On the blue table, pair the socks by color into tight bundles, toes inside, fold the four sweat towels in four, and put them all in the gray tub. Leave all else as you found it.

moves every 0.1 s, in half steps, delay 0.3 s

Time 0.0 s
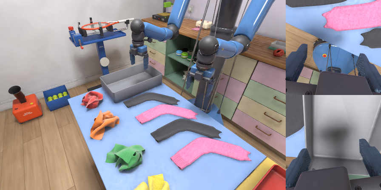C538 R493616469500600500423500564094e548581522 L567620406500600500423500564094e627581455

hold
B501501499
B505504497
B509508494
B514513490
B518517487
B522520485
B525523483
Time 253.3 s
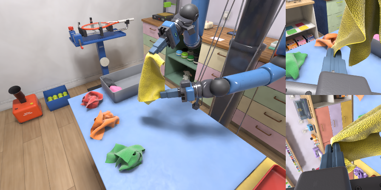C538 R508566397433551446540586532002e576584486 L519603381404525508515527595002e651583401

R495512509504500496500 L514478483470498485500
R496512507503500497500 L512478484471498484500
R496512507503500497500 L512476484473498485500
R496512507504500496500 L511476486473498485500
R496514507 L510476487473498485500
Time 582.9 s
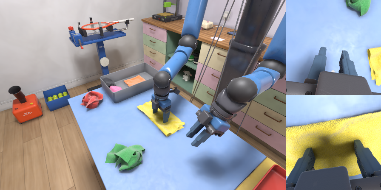C538 R520653395500600500443500582076e561580462 L541620334448585487476500597028e632584392

hold
R501506501
R501506501500500500495
hold
R500508500501500499490
hold
R500506500500500500490
R501506501500500500494
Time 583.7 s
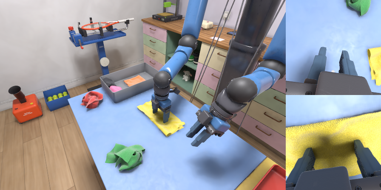C538 R520653395500600500443500582075e561580462 L541620334448585487476500597028e632584392

R501506501500500500490
hold
R500508503500500500493
hold
R500506503501500499494
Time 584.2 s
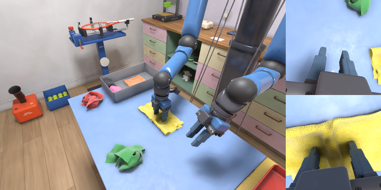C538 R520653395500600500443500582056e561580462 L541621334448585487476500597028e632584392

hold
R501508501500500500495
hold
R501506501500500500494
hold
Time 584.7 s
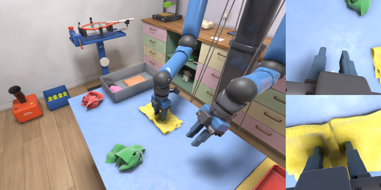C538 R520653395500600500443500582039e561580462 L541620334448585487476500597028e632584392

R501508501501500499494
hold
R500508503500500500494
hold
R501506504501500499495
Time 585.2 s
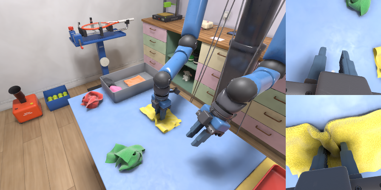C538 R520653395500600500443500582022e561580462 L541620334448585487476500597028e632584392

hold
R501508501500500500494
hold
R501508501501500499496
R501508501501500499500
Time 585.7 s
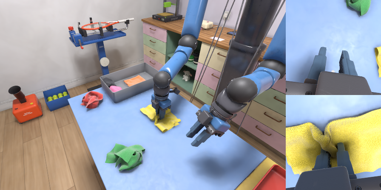C538 R520653395500600500443500582011e561580462 L541620334448585487476500597028e632584392

hold
hold
R500510503
hold
hold
hold
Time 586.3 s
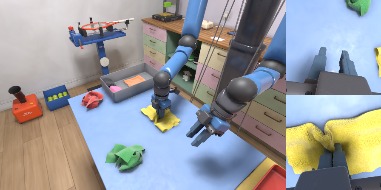C538 R520653395500600500443500582007e561580462 L541620334448585487476500597028e632584392

R499500499500500500500
hold
R500502500500500500495
hold
hold
R500500500
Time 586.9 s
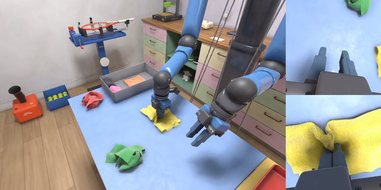C538 R520653395500600500443500582006e561580462 L541621334448585487476500597028e632584392

hold
hold
hold
R500500500500500500508
hold
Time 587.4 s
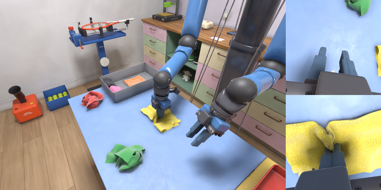C538 R520653395500600500443500582003e561580462 L541621334448585487476500597028e632584392

hold
hold
R500500500500500500494
R500500500500500500494
R500500500500500500494
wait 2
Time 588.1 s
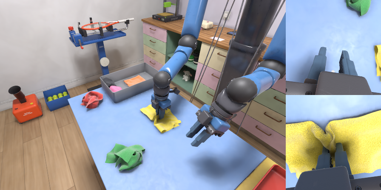C538 R520653395500600500443500582011e561580462 L541621334448585487476500597028e632584392

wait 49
R501494501
R503486503
R503476503
R501468501
R500462500
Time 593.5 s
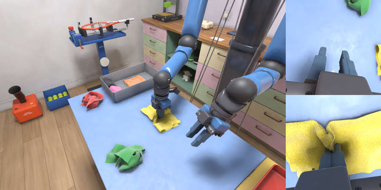C538 R520652395500600500443500582004e561580462 L541621334448585487476500597028e632584392

R500458500
R500458500
R500456500
R499454501
R497452503
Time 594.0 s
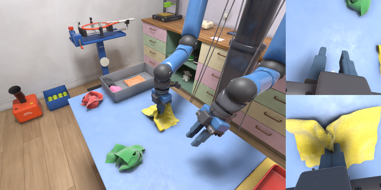C538 R520641395500600500443500582004e562580463 L541621334448585487476500597028e632584392

R496448504497506500500
R492442506494510500500
R489442509493512499500
R487446510493514499500
R488452513494516500500
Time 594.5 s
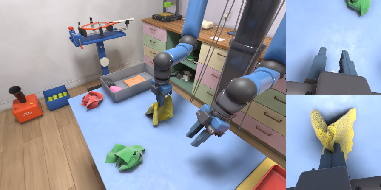C538 R520628396500600498445501584004e562581464 L541621334448585487476500597028e632584392

R486458514494516500500
R483464517494518500500
R481468520494522500500
R478470523493524502500
R475472526494526503500
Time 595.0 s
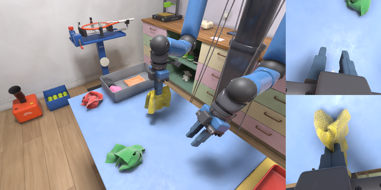C538 R516614399500600492458507590004e561581466 L541621334448585487476500597028e632584392

R475472532494530503500
R472474534493530502500
R470476535493532502500
R468478536492532503500
R468480539493532504500
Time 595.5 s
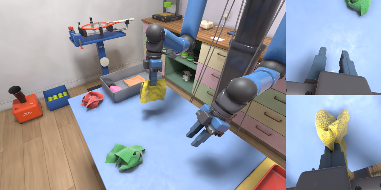C538 R508606408495599486485513598004e561582469 L541621334448585487476500597028e632584392

R467484540494532503500
R467486540493532502500
R467488540492532503500
R467492543493532502500
R465496545494532500500
